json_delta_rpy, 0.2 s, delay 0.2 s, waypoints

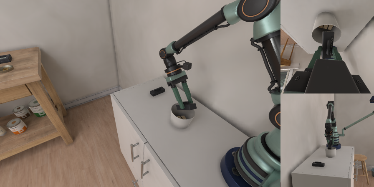R 298 29 131, -63 -6 -77, -5 -99 12, 37. Camera 53 415 518, 66 -41 -63, -52 -85 0

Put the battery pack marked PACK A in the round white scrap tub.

{"arm": {"position": {"x": -1.7, "y": 0.1, "z": -9.7}, "rotation": {"roll": 0.1, "pitch": 1.0, "yaw": 0.5}, "grip": 0.34}}
